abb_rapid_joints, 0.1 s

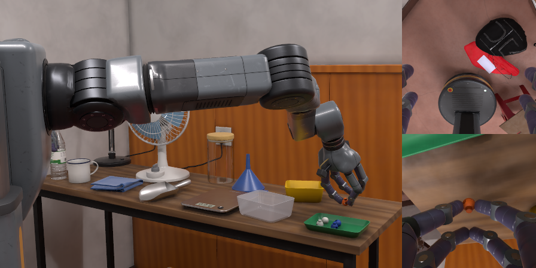R joints 51 100 -74 79 80 -48 -43, 463 -923 59, 25 -38 -89, 84 55 0, 13, tips 22 -16 176, 22 17 176, -22 8 175, -22 -8 175. L joints 80 23 -65 80 -103 109 -37, 616 -2 219, 0 0 -100, 0 -100 0, 151, tips 22 88 176, 22 -88 176, -22 -88 176, -22 88 176. Torso joints 547. Camera -893 -267 464, 98 -16 -15, -17 -99 -2
T_ROB_R: MoveAbsJ [50.6,99.6,-74.3,79.5,80.0,-47.7,-43.1], vmax, fine, tool0;
T_ROB_R: g_MoveTo 13.4;
T_ROB_R: Set_thumb [21.8,-15.8,175.6];
T_ROB_R: Set_index [22.1,16.8,175.7];
T_ROB_R: Set_middle [-22.1,8.0,175.3];
T_ROB_R: Set_ring [-22.1,-8.0,175.3];
T_ROB_L: MoveAbsJ [80.5,22.7,-65.3,79.9,-103.0,108.8,-36.9], vmax, fine, tool0;
T_ROB_L: g_MoveTo 151.3;
T_ROB_L: Set_thumb [22.1,87.6,175.9];
T_ROB_L: Set_index [22.1,-87.7,175.8];
T_ROB_L: Set_middle [-22.1,-87.7,175.8];
T_ROB_L: Set_ring [-22.1,87.7,175.8];
Set_torso [547.3];

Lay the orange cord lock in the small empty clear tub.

T_ROB_R: MoveAbsJ [51.7,102.9,-71.5,86.1,78.7,-52.5,-40.0], vmax, fine, tool0;
T_ROB_R: g_MoveTo 0.0;
T_ROB_R: Set_thumb [21.8,-13.2,174.5];
T_ROB_R: Set_index [22.1,12.6,174.4];
T_ROB_R: Set_middle [-22.1,4.7,174.1];
T_ROB_R: Set_ring [-22.1,-4.7,174.1];
